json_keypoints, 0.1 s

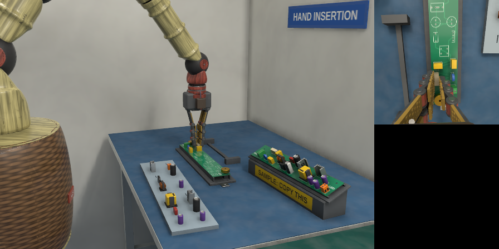R 579 351 52, -1 -1 -100, -97 -25 1, 9. Base. Camera 450 -993 466, 7 97 -25, 100 -7 -2
{"arm": {"points": [579.8, 351.5, 171.6, 593.1, 354.3, 51.5, 565.0, 347.1, 51.7]}, "base": [0.0, 0.0, 0.000]}

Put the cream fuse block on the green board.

{"arm": {"points": [578.4, 350.4, 169.1, 587.4, 351.9, 49.1, 567.9, 346.9, 49.2]}, "base": [0.1, -0.1, 0.000]}
